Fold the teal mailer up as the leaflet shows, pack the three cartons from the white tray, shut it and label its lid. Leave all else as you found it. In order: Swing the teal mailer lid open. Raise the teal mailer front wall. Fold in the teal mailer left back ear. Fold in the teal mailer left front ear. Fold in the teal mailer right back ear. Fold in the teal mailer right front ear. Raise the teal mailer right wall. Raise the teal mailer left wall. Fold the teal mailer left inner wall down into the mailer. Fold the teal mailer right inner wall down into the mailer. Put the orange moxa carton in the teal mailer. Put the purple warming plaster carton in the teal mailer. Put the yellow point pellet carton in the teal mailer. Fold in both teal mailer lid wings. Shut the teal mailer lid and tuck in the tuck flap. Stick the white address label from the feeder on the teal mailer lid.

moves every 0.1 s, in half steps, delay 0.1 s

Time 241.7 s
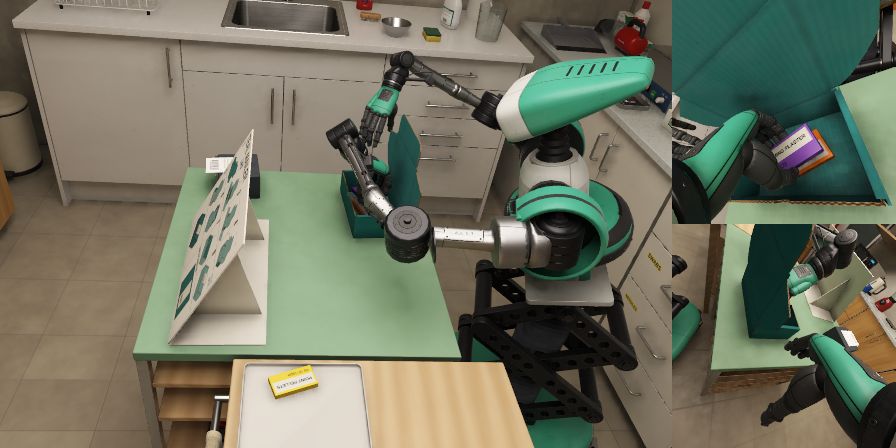C536 R550689621500600500452500412096t515488623i521606624m504606625r488607622l472604602e635675648 L542707560500600499411499454045t515485624i521425625m504425626r488425622l473428610e553672479

L500522500e501506497
hold
hold
hold
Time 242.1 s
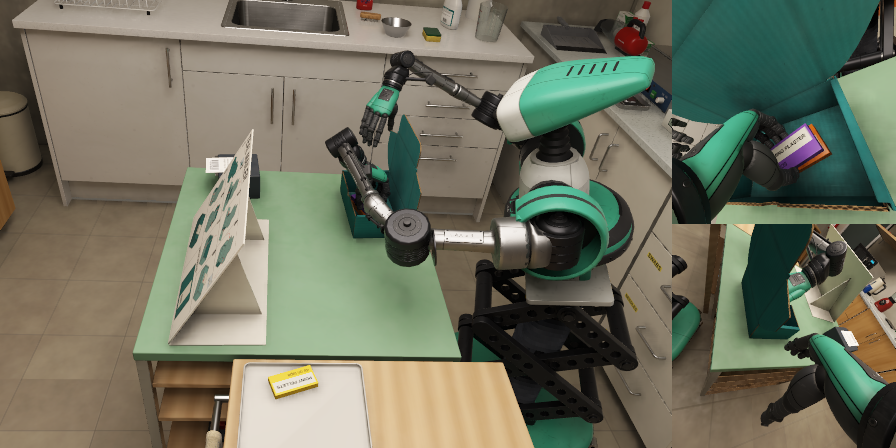C536 R550689621500600500452500412096t515488623i521606624m504606625r488607622l472604602e635675648 L542711560500600499411499454045t515485624i521425625m504425626r488425622l473428610e553674479

Lt500491499i500505499m500504499r500502500
Lt500499500i500500501m500501500r500500501
Lt500501500i500499500m500499500r500499500l500499500
Lt500501500i500498500m500498500r500498500l500498500
Lt500501500i500498500m500497500r500497499l500497500
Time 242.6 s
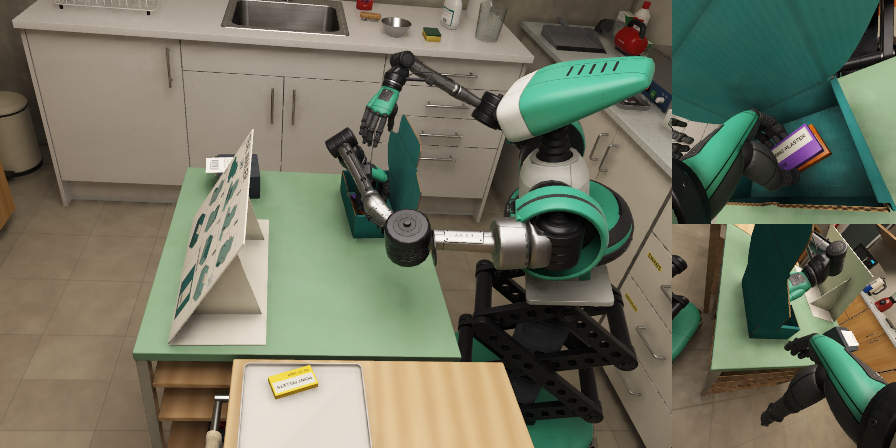C536 R550689621500600500452500412096t515488623i521606624m504606625r488607622l472604602e635675648 L542711560500600499411499454048t515487624i521423626m504424626r488425622l473428610e553674479

Lt500502500i500497500m500497500r500497500l500496500
Lt500504500i500495500m500494500r500493500l500492500
Lt500502500r500494500l500489500
hold
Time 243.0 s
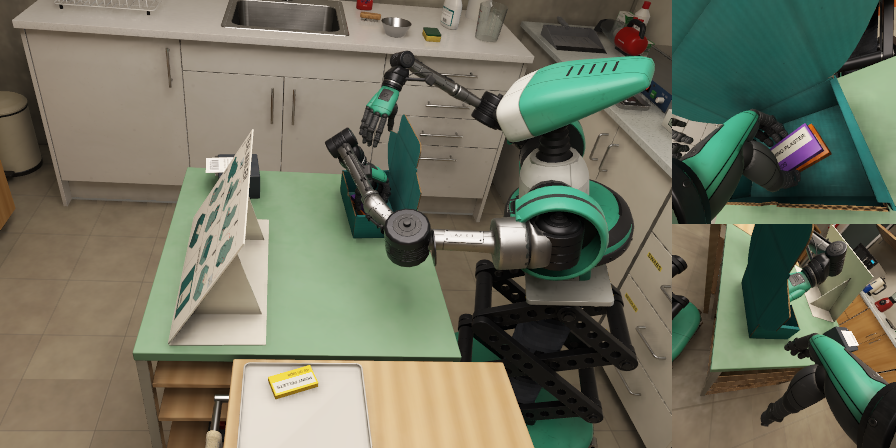C536 R550689621500600500452500412096t515488623i521606624m504606625r488607622l472604602e635675648 L542711560500600499411499454054t515489624i521420626m504420626r488421622l473423610e553674479

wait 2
L502500499
L502498499
hold
L500474500t500499500
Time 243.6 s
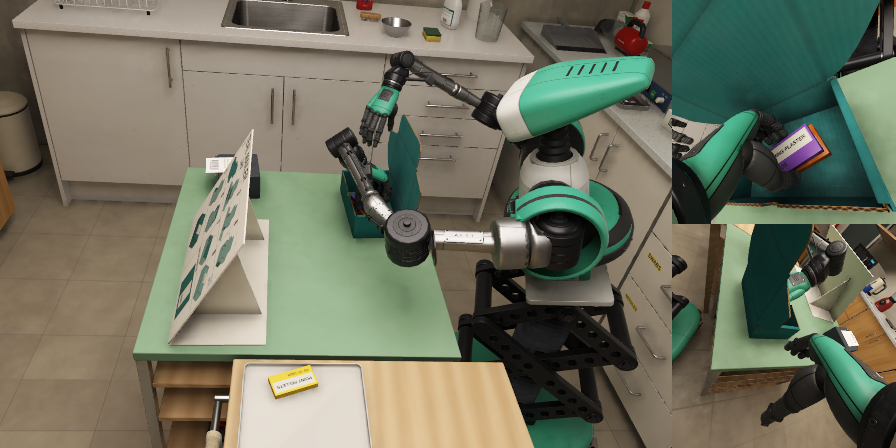C536 R550689621500600500452500412096t515488623i521606624m504606625r488607622l472604602e635675648 L542711560499600499411499454057t515490624i521418626m504417626r488416622l473414610e553674479

L497434499
L494404485
L487402462
L481416436e493462460
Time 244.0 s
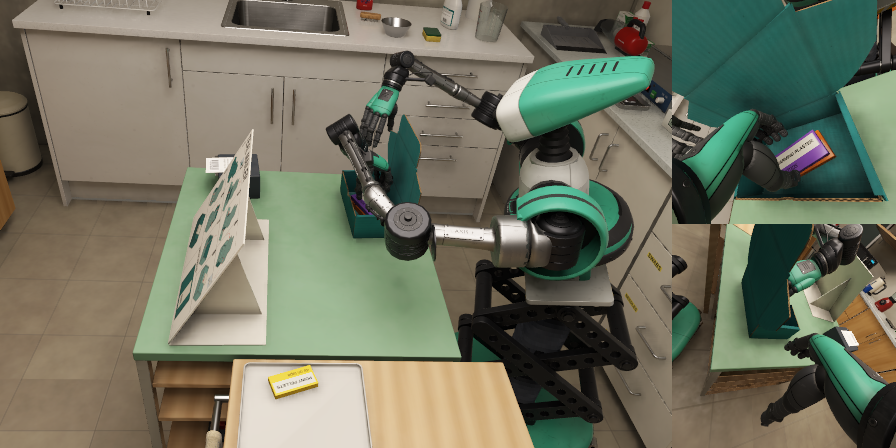C536 R550689621500600500452500412096t515488623i521606624m504606625r488607622l472604602e635675648 L541702559499600499411499454057t515489624i521418626m504417626r488416622l473414610e553669479

L474430420e496468446
L470452402499492498500e499484423
L467478386499476498500e506502396
L467498373499462498500e517514375
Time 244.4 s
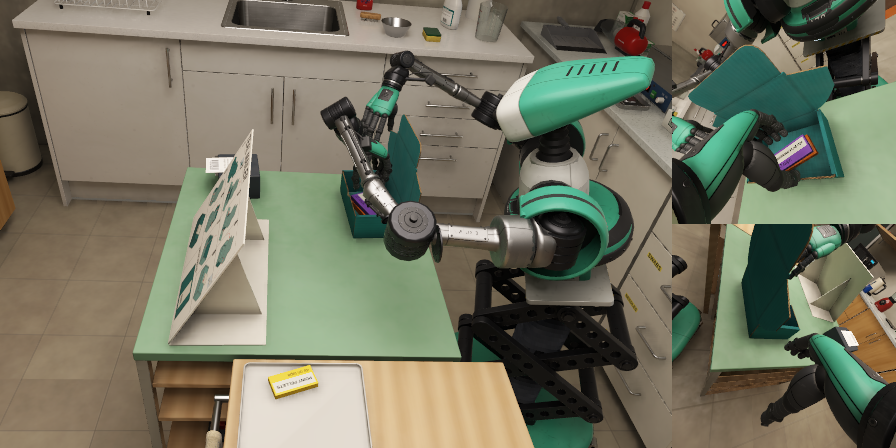C536 R550689621500600500452500412096t515488623i521606624m504606625r488607622l472604602e635675648 L536684543499600500412499452057t515489624i521418626m504417626r488416622l473414610e552663468

L465502370500458500500e528512375
L466502371500458500500e536508385
L467502373500458500500e545508392
L467502373499458498500e550502403
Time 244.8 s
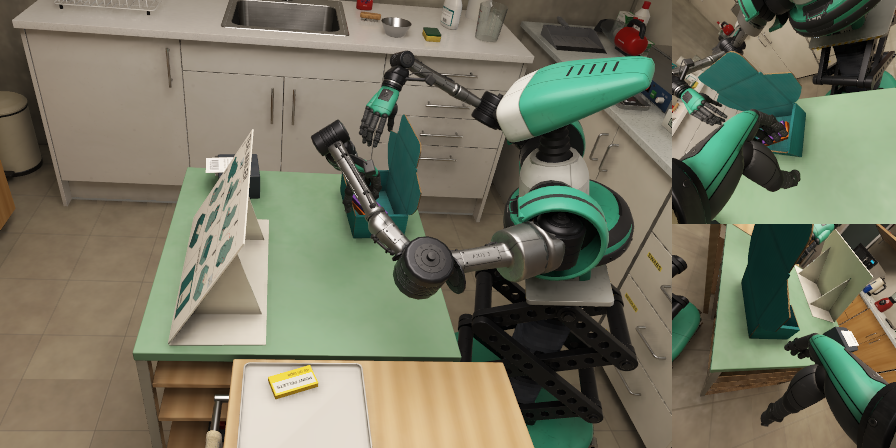C536 R550689620500600500452500412096t515488623i521606624m504606625r488607622l472604602e635675648 L530684517499600500429499430057t515489624i521418626m504417626r488416622l473414610e557666443

L466500371499458498500e553500412
L466502371499458498500e556494419
L464504372500458500500
L465506374500458500500
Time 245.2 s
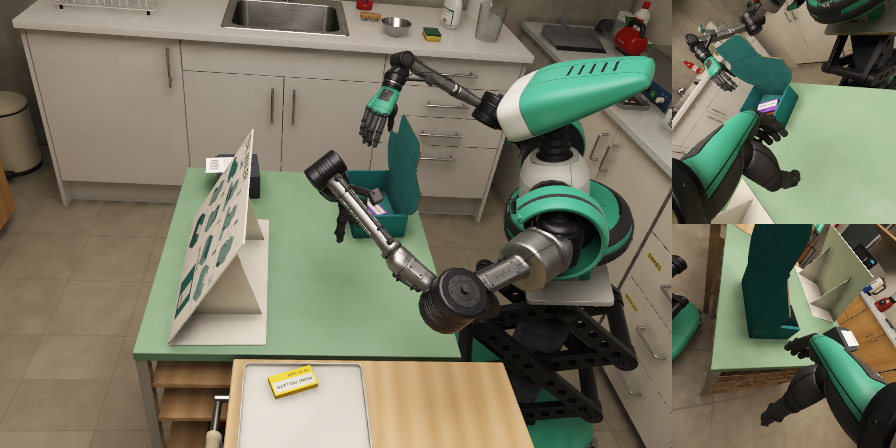C536 R550689621500600500452500412096t515488623i521606624m504606625r488607622l472604602e635675648 L523684491500600500453500412057t515489624i521418626m504417626r488416622l473414610e568666424

L467508373500458500500
L467510373498458501500
L466512371498458501500
L466512371500460500500
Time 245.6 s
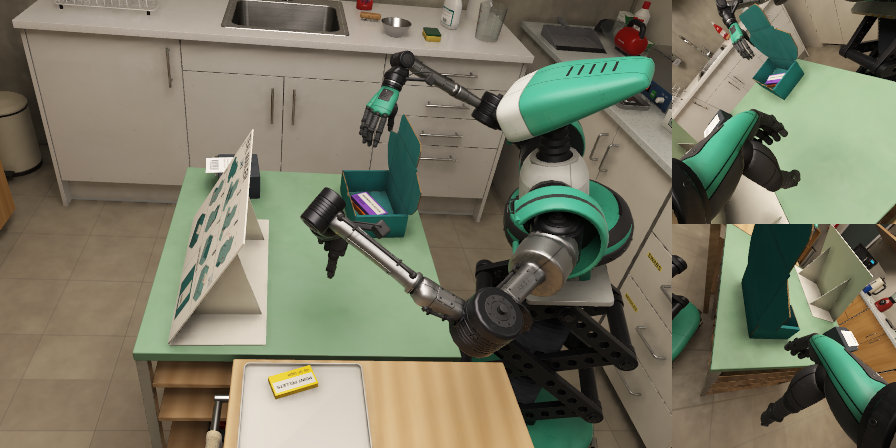C536 R550689621500600500452500412096t515488623i521606624m504606625r488607622l472604602e635675648 L516685465500600500482500402057t515489624i521418626m504417626r488416622l473414610e580665412

L466512371500460500500e532486477
L466518376498458501500
L466526378498456501500
L469548385500456500500
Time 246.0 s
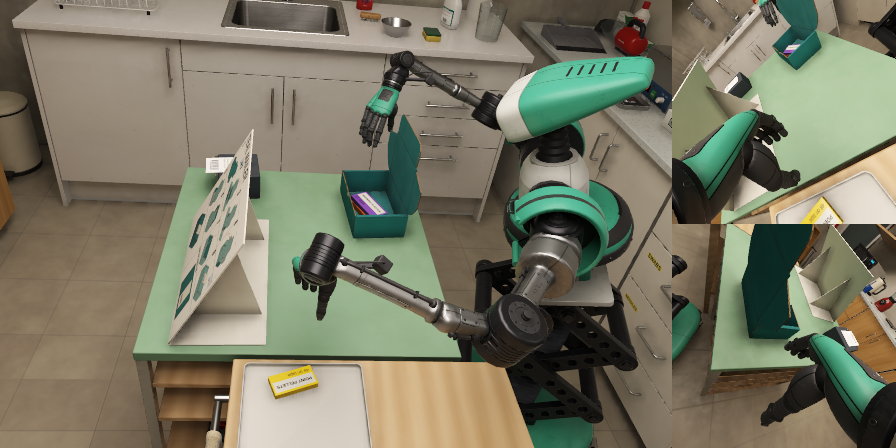C536 R550689621500600500452500412096t515488623i521606624m504606625r488607622l472604602e635675648 L509688438500600500511500401057t515489624i521418626m504417626r488416622l473414610e587663407

L473572399500456500500
L482572428498466501500
L491542467
L498512494498496501500
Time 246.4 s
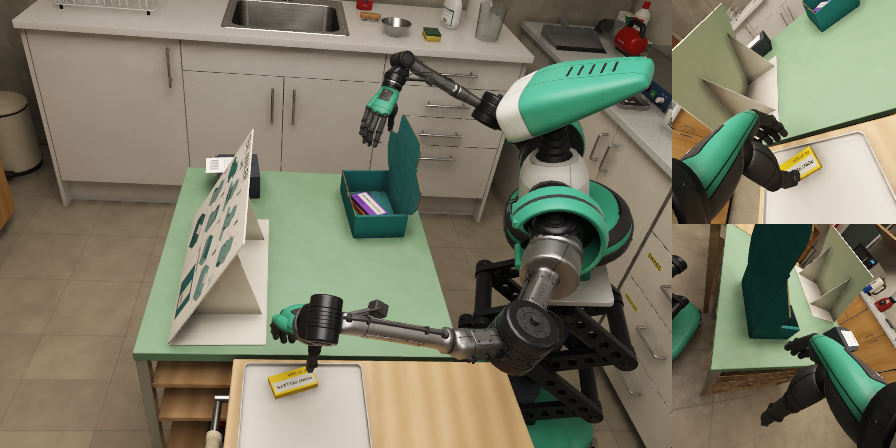C536 R550689620499600500452500412096t515488623i521606624m504606625r488607622l472604602e635675648 L504698419501600500537500407057t515489624i521418626m504417626r488416622l473414610e591664405

hold
hold
L486522493t500499500i500501500m500501500r500501500l500501500
L474544483
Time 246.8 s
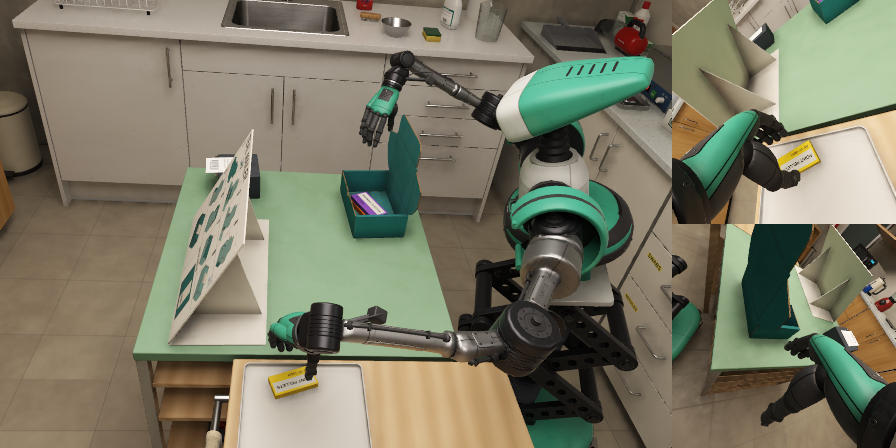C536 R550689621500600500452500412096t515488623i521606624m504606625r488607622l472604602e635675648 L504701417501600500541499409057t515489624i521418626m504417626r488416622l473414610e591664405

L472558483500498500500
L480558488
L491548495
L497536499
